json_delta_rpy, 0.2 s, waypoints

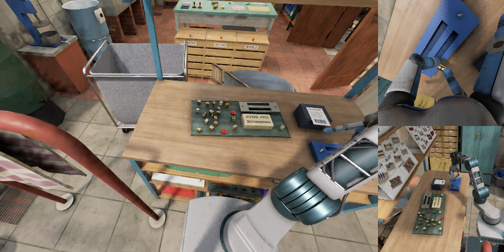R 460 -470 103, 0 1 -100, 99 -17 0, 14, tips 0 -15 157, 126 0 136, 0 18 158, -126 0 136. Base. Camera 14 174 651, 60 9 -79, 15 -99 0

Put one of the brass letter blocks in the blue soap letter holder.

{"arm": {"position": {"x": -3.7, "y": -29.1, "z": -18.1}, "rotation": {"roll": -0.5, "pitch": -0.1, "yaw": -2.5}, "grip": 0.00, "thumb": {"thumb_x": 0.0, "thumb_y": 6.5, "thumb_z": -3.3}, "index": {"index_x": 0.1, "index_y": 0.0, "index_z": -0.1}, "middle": {"middle_x": 0.0, "middle_y": -10.8, "middle_z": -5.2}, "ring": {"ring_x": 0.0, "ring_y": 0.0, "ring_z": -0.1}}}
